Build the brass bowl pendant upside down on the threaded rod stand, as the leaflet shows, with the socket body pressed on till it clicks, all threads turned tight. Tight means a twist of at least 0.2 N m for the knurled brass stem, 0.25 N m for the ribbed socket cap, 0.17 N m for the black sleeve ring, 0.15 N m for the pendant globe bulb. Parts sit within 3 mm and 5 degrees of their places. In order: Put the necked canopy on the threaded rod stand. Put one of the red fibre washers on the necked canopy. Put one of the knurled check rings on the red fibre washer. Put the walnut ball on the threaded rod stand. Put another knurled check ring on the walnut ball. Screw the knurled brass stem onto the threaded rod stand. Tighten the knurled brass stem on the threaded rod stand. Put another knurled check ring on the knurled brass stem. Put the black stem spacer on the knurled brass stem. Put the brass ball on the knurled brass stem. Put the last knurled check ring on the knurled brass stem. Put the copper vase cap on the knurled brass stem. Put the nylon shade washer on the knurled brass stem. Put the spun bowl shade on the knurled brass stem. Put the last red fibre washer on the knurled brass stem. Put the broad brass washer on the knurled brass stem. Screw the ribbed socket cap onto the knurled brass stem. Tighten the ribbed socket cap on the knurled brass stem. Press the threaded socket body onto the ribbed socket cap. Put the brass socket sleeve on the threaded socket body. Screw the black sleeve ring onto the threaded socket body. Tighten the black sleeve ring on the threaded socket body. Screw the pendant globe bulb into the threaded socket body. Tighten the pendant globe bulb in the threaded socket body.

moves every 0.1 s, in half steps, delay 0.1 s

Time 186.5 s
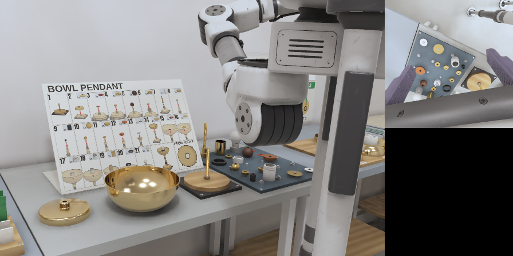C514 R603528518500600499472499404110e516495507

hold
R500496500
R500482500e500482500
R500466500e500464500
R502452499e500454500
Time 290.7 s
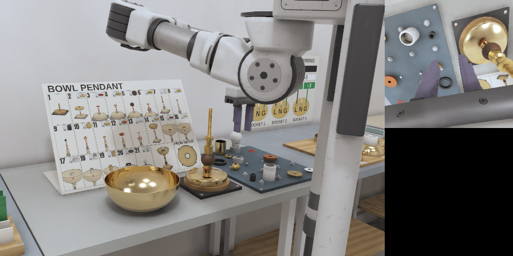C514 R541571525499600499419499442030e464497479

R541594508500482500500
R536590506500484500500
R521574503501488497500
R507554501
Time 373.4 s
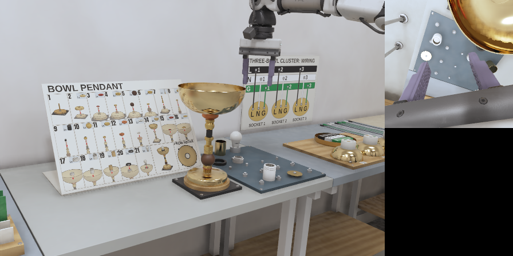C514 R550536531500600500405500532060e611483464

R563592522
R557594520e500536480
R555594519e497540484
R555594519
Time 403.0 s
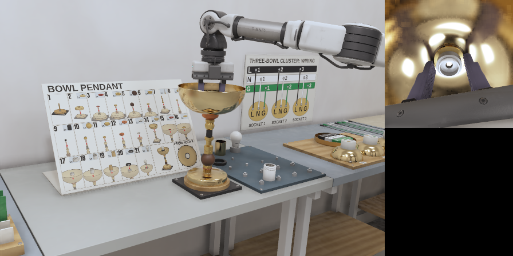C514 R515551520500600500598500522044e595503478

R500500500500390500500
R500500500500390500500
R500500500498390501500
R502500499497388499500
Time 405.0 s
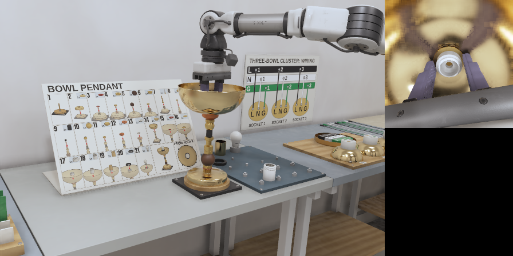C514 R515551520500600500431500428037e597493480

R501500502500500500490
R501500502500500500490
R501500502500500500490
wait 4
R501500502502546499500
R501500502502592499500
R501500502502610499500
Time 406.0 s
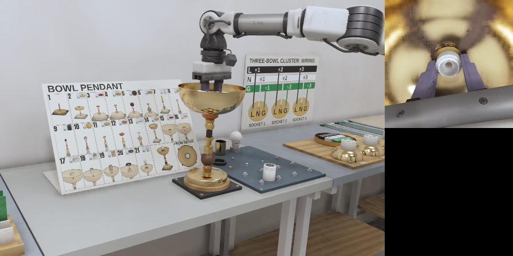C514 R515551520500600500422500437036e597494480

R501500502502612499500
R500500500502614499500
R500500500502614499500
R500500500502612499500
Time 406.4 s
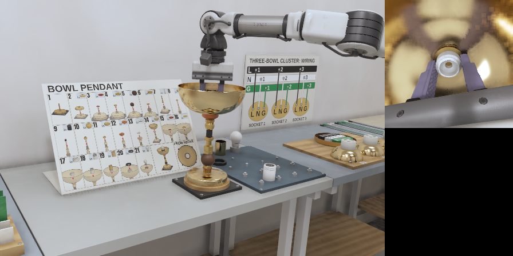C514 R515551520500600499401500515036e596496479

R500500500501610497500
R500500500502610499500
R500500500500612500500
R500500500500612500500
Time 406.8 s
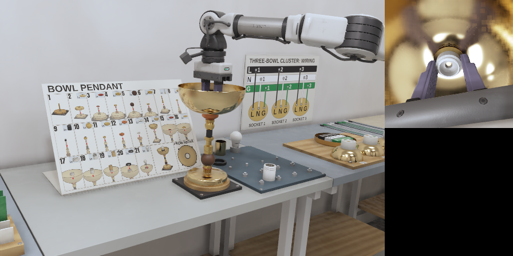C514 R515551520501600500454501589036e596499479

R500500500502610499500
R498500501502610499500
R498500501502612499500
R498500501502612499500
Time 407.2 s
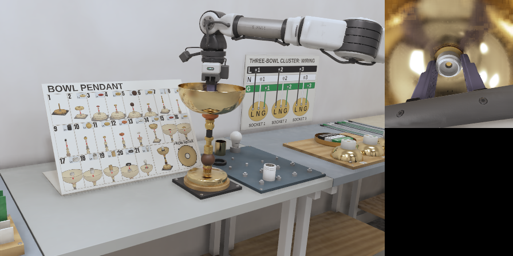C514 R515552520501600499525501597036e595500479

R498500501502612499500
R498500501502612499500
R498500501502610499500
R499500503504610498500
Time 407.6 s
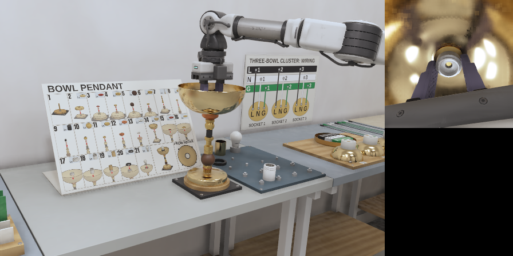C514 R515552520500600498593501537036e595502478

R501500502504612498500
R501500502502612499500
R500500500499612498500
R500500500499612498500
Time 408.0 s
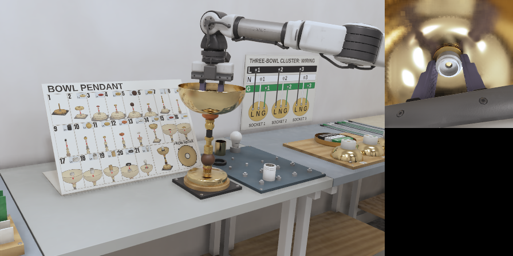C514 R515552520500600500594500466036e595503478

R500500500499610498500
R500500500499610498500
R500500500499612498500
R500500500500612500500
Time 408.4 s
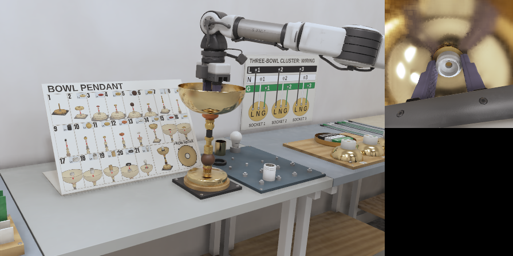C514 R515552520500600500538500408036e595504478

R500500500500604500510
R500500500500564500508
R500500500500524500500
hold
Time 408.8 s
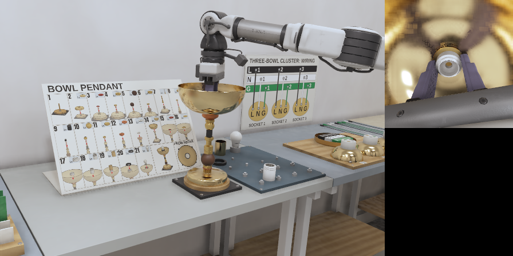C514 R515552520500600500470500405037e595505478

R500500500500492500500
R500500500500452500500
R500498500500412500500
R500498500500394500500
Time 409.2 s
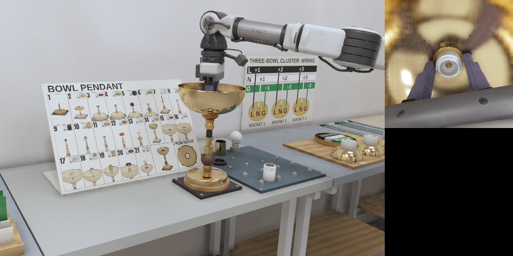C514 R515552520500600500483500402044e595504478

R500500500500390500500e498502501
R500502500500388500500
R500502500500388500500
R500500500500388500500
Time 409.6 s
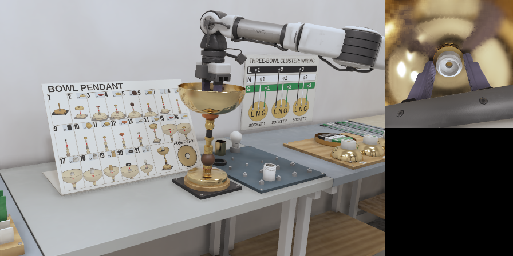C514 R515552520500600500568500426044e595504478

R500500500500390500500
R500500500500390500500
R500500500500390500500
R500500500500388500500
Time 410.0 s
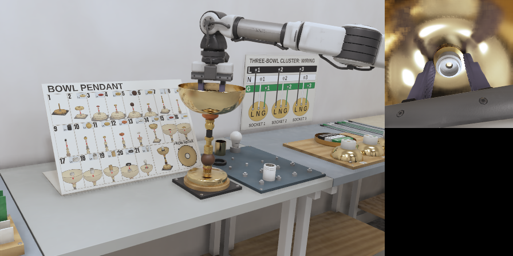C514 R515552520500600500599500490044e595503478

R500500500500388500500
R500500500500390500500
R500500500499390498500
R500500500499388498500
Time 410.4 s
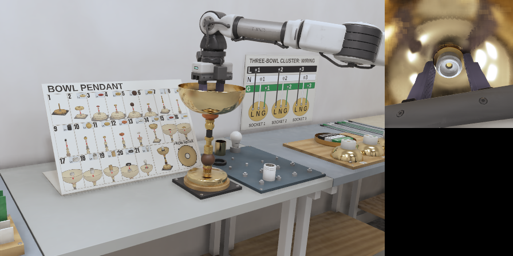C514 R515552520500600500567500574044e595502478

R500500500498388501500
R502500499498390501500
R502500499500390500500
R500500500500390500500
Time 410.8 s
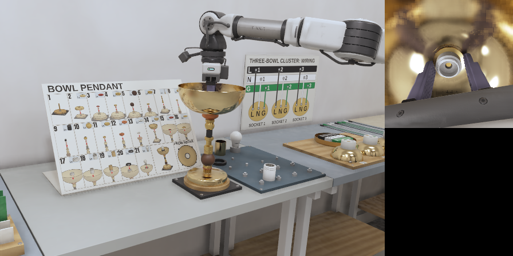C514 R515552520501600499500501600044e595500479

R500500500498390501500
R500500500498388501500
R500500500500388500500
R500500500500390500500
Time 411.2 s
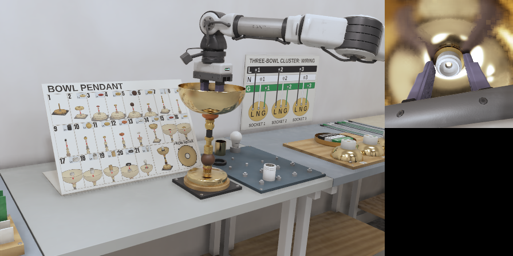C514 R515552520500600500420500559044e596498479

R500500500499390498500
R501500502499390498500
R501500502498388501500
R500500500498388501500
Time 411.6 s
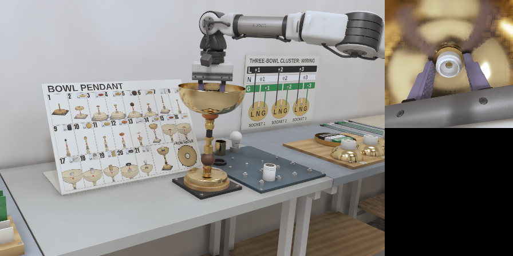C514 R515552520501600500402501481044e596495479

R500500500500396500460e499494503
R500500500500434500460
R500500500500476500460
hold
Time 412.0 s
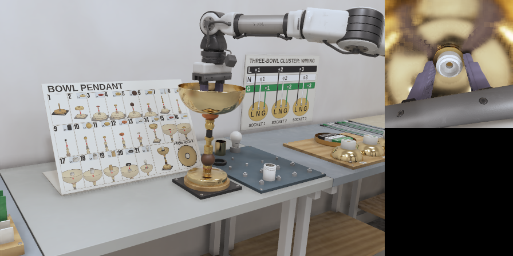C514 R515552520500600500429500429044e597494479

R500500500500500500460
R501500502500500500490
R501500502500500500490
R501500502500500500490
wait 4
R501500502500546500500
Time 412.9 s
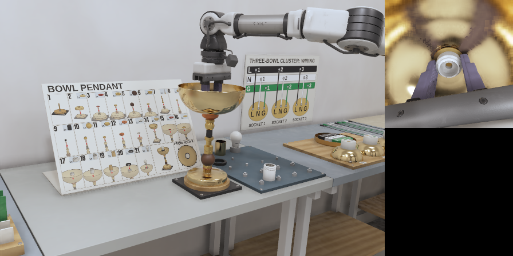C514 R515552520500600500431500428036e597494479

R501500502500594500500
R501500502502612499500
R501500502502612499500
R501500502502612499500
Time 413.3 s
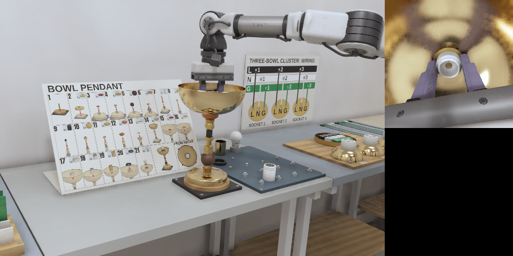C514 R515552520500600500401500484036e596496479

R501500502502612499500
R501500502502614499500
R501500502502614499500
R501500502502612499500
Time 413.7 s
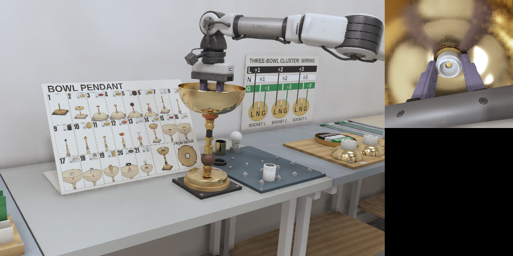C514 R515552520500600500429501570036e596498479

R500500500502612499500
R500500500502614499500
R500500500502612499500
R501500502502610499500
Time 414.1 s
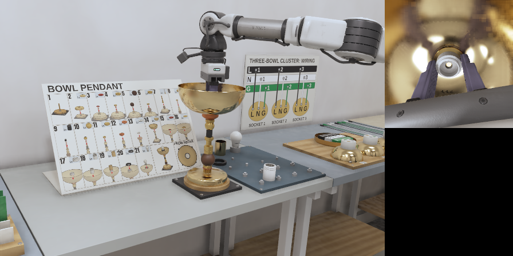C514 R515552520501600499504501600036e595500479

R500500500502612499500
R500500500502612499500
R500500500502610499500
R500500500502610499500
